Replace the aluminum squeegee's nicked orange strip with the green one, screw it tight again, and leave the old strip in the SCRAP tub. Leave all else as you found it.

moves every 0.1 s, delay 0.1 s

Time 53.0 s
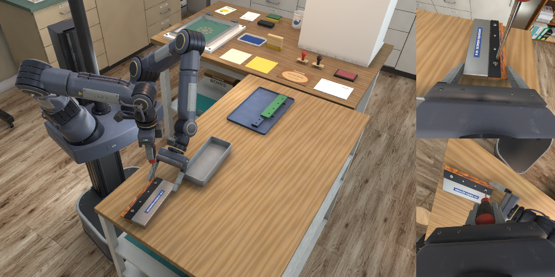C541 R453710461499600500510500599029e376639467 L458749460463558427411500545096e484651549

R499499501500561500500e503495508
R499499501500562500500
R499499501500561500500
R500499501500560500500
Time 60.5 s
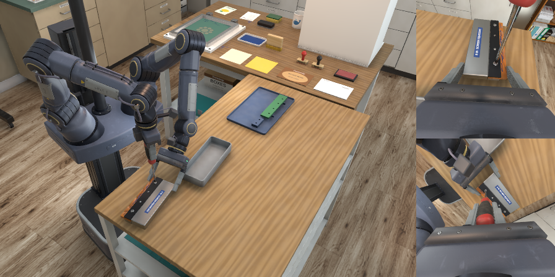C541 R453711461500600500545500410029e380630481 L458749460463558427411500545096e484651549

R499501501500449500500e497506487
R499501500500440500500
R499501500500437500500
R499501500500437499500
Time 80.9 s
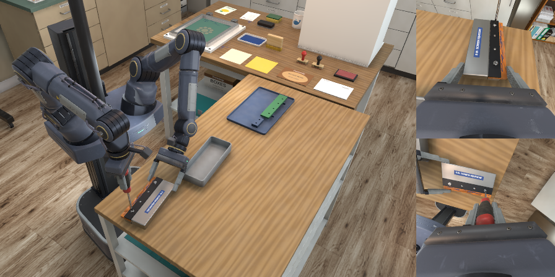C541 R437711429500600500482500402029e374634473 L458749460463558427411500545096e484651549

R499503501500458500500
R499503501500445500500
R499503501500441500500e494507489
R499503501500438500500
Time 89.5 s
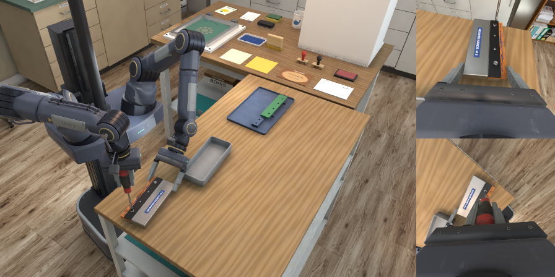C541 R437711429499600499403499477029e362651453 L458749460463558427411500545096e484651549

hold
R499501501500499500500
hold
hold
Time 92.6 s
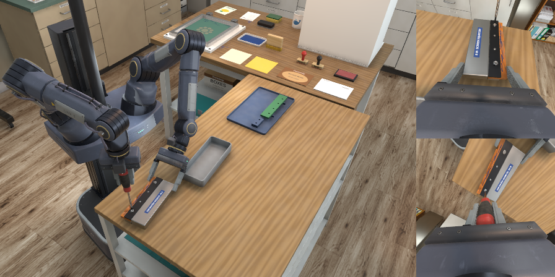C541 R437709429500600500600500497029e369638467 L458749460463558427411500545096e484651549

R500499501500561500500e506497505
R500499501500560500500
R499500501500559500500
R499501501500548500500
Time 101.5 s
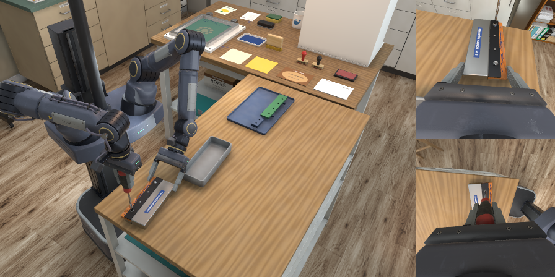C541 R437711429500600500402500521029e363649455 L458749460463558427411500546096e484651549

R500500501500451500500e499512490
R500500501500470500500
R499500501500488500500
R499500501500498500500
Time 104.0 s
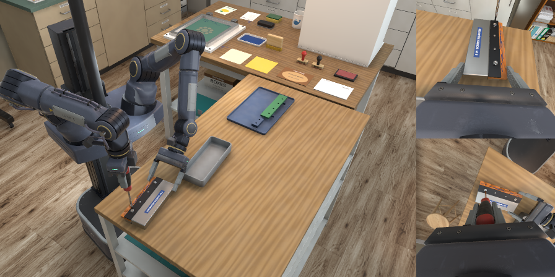C541 R437709429499600501529499596029e366642461 L458749460463558427411500546096e484651549

R500499501500562500500
R499499501500561500500e504495506
R500499501500560501500
R499499502500561501500
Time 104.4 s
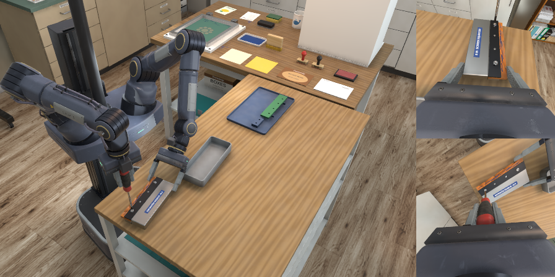C541 R437709429500600501592500539029e368639465 L458749460463558427411500546096e484651549

R500499501499561500500
R500499501499562500500
R500498501500561500500e505497506
R499499501500562500500
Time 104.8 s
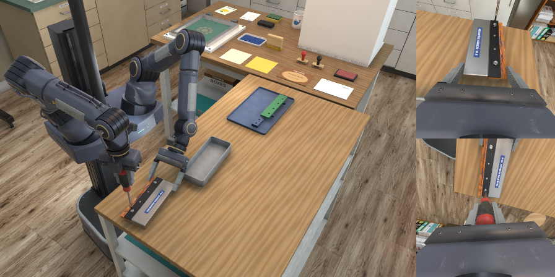C541 R437709429500600500593500464029e370637468 L458749460463558427411500546096e484651549

R499499501500561500500
R500499501500558500500
R500500501500550500500
R499503501500536500500
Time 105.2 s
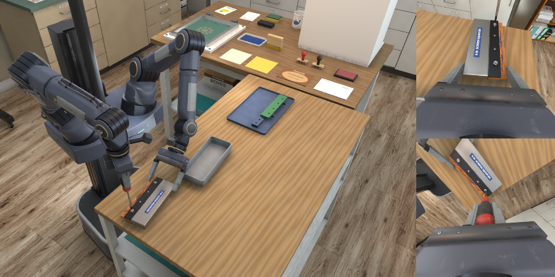C541 R437709429501600500535500406029e372635471 L458749460463558427411500546096e484651549

R499505501500512500500
R500505501499490500500
R500503501499467500500e497505492
R499501501500449500500
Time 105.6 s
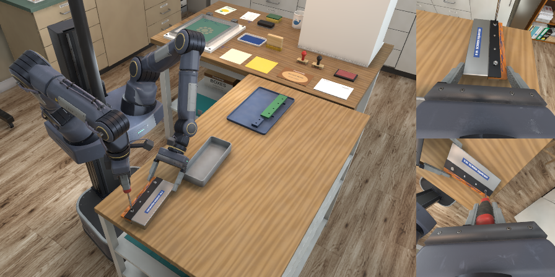C541 R437711429500600500535500406029e372635471 L458749460463558427411500546096e484651549

R499500501500440500500
R499500501500439500500
R499500501500439500500
R499500501500439500500e495508489
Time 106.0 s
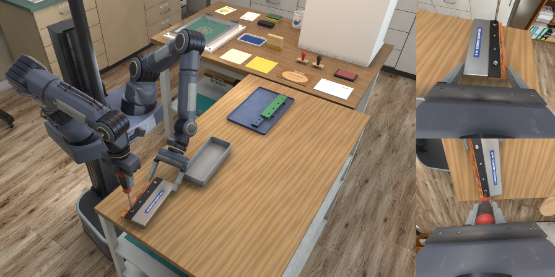C541 R437711429500600501594500465029e370637468 L458749460463558427411500546096e484651549

R499500501500438500500
R499500501500438500500
R500500501500438500500
R500500501500438500500
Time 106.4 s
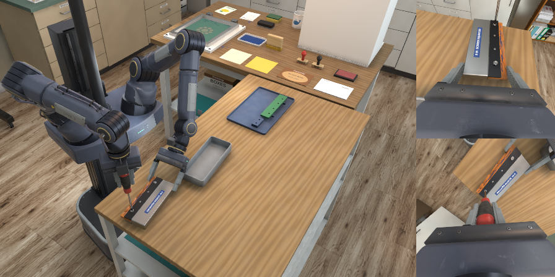C541 R437711429500600501591500540029e368639465 L458749460463558427411500546096e484651549

R500500501500438499500e496509489
R499500501500439499500
R500500501500440499500
R500500501500439500500
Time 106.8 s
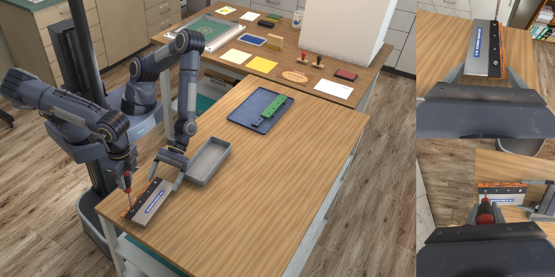C541 R437711429499600501527499596029e366642461 L458749460463558427411500546096e484651549

R500500501500439500500e497511489
R500500501500439499500
R499500501500440499500
R500500501500439499500
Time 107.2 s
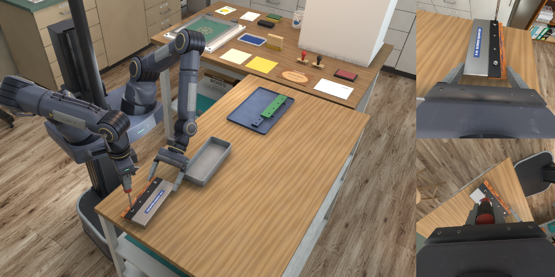C541 R437711429499600500436499577029e364646457 L458749460463558427411500546096e484651549

R500500501500437500500e497512490
R500500501500439500500
R500500501500443499500
R499500501500452499500
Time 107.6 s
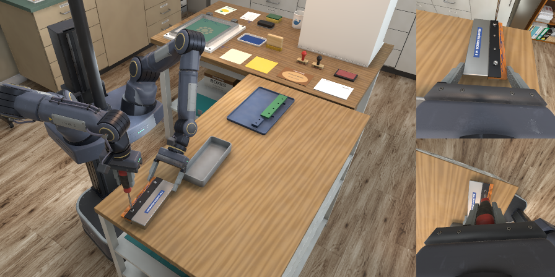C541 R437711429499600500401499511029e363650454 L458749460463558427411500546096e484651549

R500500502500470500500
hold
hold
hold
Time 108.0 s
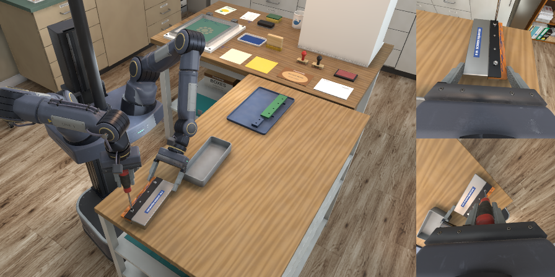C541 R437711429499600499403499475029e362651453 L458749460463558427411500546096e484651549

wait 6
R499497501
R499494501500503500500
R499492501500515500500e502499500
R500493502500529500500
R500496502500545500500
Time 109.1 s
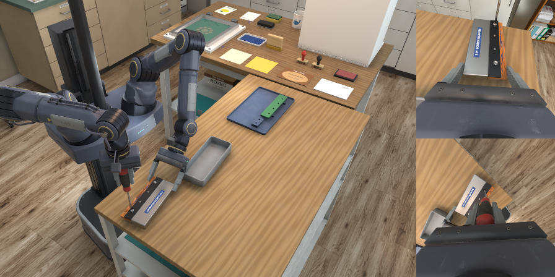C541 R437709429499600500401499489029e362650453 L458749460463558427411500546096e484651549

R500498501500555500500
R500498501500560500500
R500499501500561500500e505493507
R500499501499562500500
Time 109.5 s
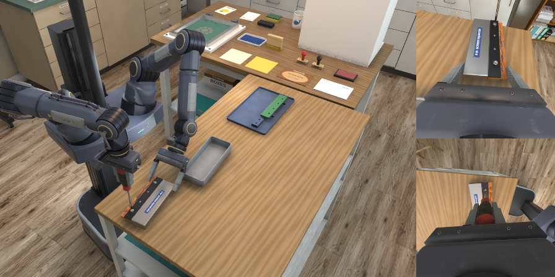C541 R437709429499600500415499552029e364647456 L458749460463558427411500546096e484651549

R499499501500561501500
R499498502500560500500
R500499501500561500500e504494506
R500499501500562500500
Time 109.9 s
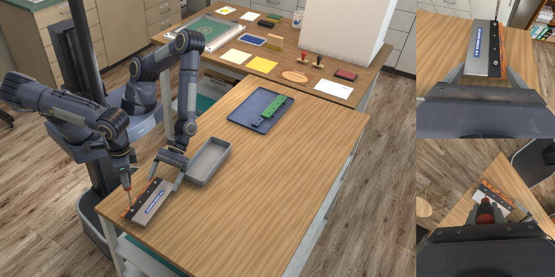C541 R437709429499600501485499599029e365643460 L458749460463558427411500546096e484651549

R500499501500561500500
R499498501500562500500
R499499501500560500500e505496506
R500499501500561500500
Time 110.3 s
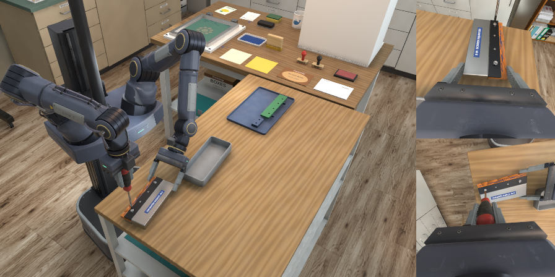C541 R437708429500600501574499567029e367640464 L458749460463558427411500546096e484651549

R500499502500562501500
R500499502500561500500
R500499501500562500500
R499499501500562500500e505496505
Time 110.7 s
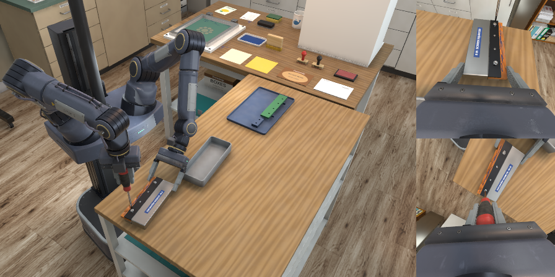C541 R437709429500600501599500485029e370637468 L458749460463558427411500546096e484651549

R499499501500561500500
R499499501500561500500
R500499501500560500500
R500501501500549500500
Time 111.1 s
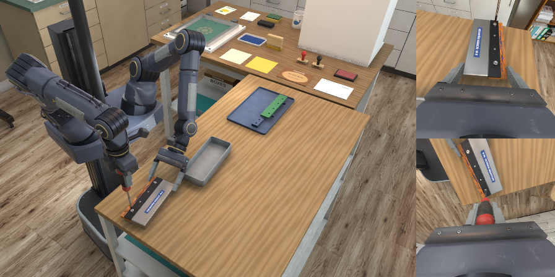C541 R437709429501600501561500421029e371636470 L458749460463558427411500546096e484651549

R500503501500535500500
R499505501499512500500
R499505501499490500500
R499503501500466500500
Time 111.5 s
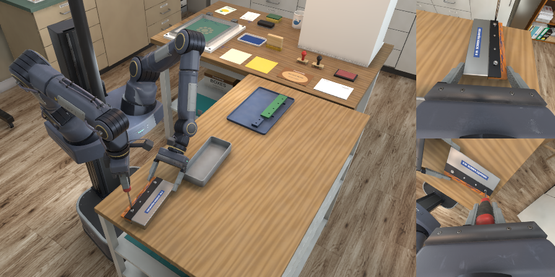C541 R437710429501600500518500402029e372634472 L458749460463558427411500546096e484651549

R500501501500449500500e496507489
R500500501500441500500
R499500501500438500500
R499500501500440500500
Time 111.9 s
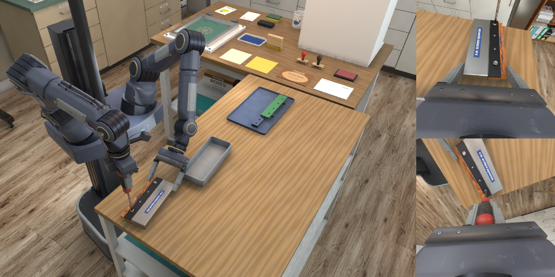C541 R437711429500600501578500437029e370637468 L458749460463558427411500546096e484651549

R499500501500438500500
R500500501500439500500e495509489
R500500501500438500500
R499500501500438499500
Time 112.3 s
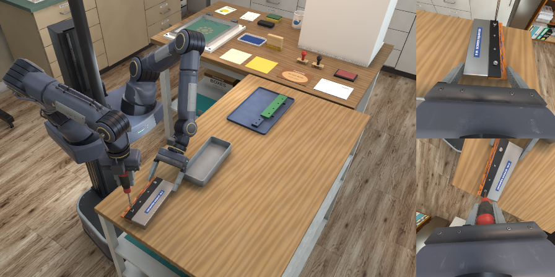C541 R437711429500600501600500508029e369639466 L458749460463558427411500546096e484651549

R499500501500439499500
R500500501500438500500
R500500501500438500500e497510488
R500500501500438499500
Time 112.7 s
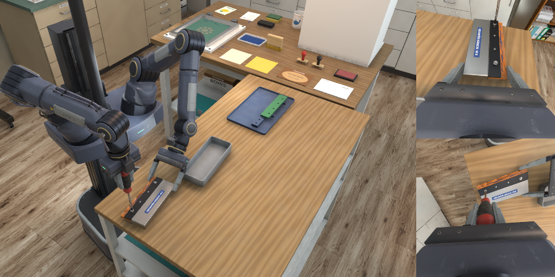C541 R437711429499600501548500587029e367642461 L458749460463558427411500546096e484651549

R499500501500438499500
R500500501500439500500
R500500501500439500500
R500500501500438500500e496512489
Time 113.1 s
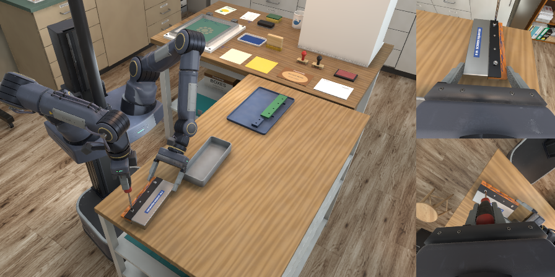C541 R437711429499600500464499593029e365645458 L458749460463558427411500546096e484651549

R500500502500438499500
R500500501500438499500
R500500501500439500500
R500500501500443500500e498512491
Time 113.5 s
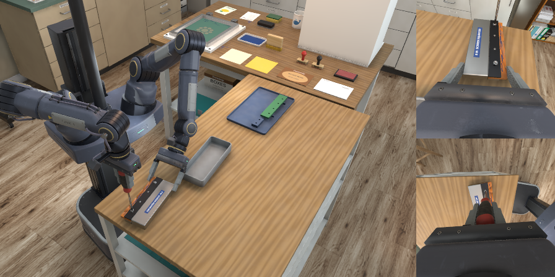C541 R437711429499600500405499531029e363649454 L458749460463558427411500546096e484651549

R499500501500452500500
R499500501500470500500
hold
hold
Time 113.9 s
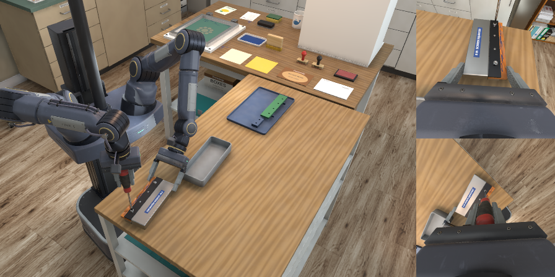C541 R437711429500600499403499477029e362652452 L458749460463558427411500546096e484651549

hold
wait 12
R500497502
R500493502
R500490501
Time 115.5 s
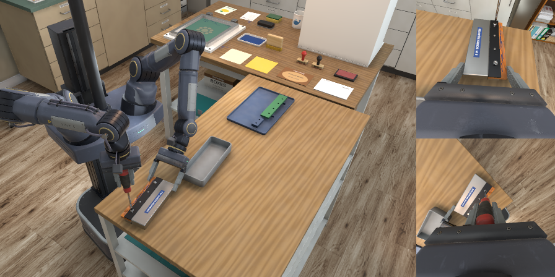C541 R437711429499600500403499475029e362652452 L458749460463558427411500546096e484651549

R500490501 L500500501500499500510
L500500501500500500508
hold
R499499501
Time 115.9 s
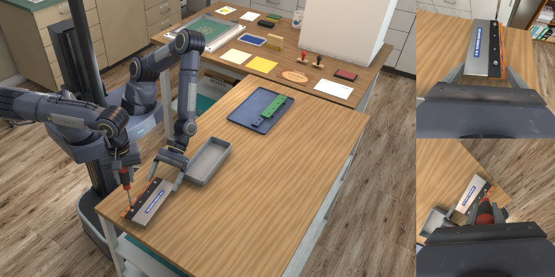C541 R437708429499600499403499475029e363651453 L458749460463558427411500546104e484651549

L499499501
hold
hold
hold
R499497500502509499500 L503494507
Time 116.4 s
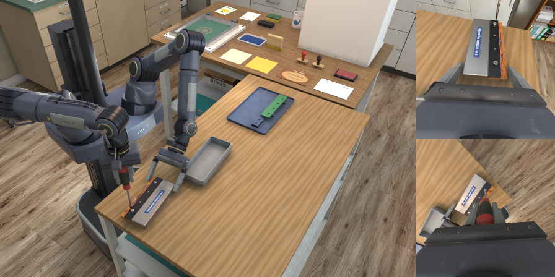C541 R437708429499600499403499475029e362651453 L458749460463558427411500546104e484651549

R499496498504519498500 L506489514
R500493500506529498500 L509485519499499500500
R502491503508536498500 L509482521
R506490508509539499500e504501499 L509475520498500500500
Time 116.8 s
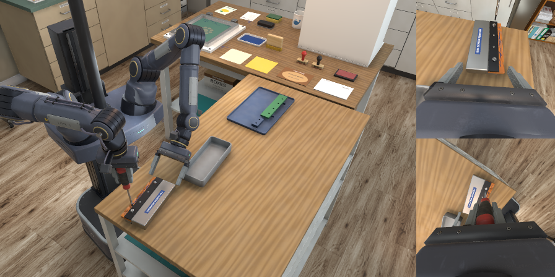C541 R437705429504600507401503513029e362650454 L461743466463557427411500545104e483646556

R509491511510539500500 L506465516498501501460
R511494514511539502500 L502449506498501501460
R511496514512539503500 L496435495498500501460
R511497515512540504500 L489432481497500501500
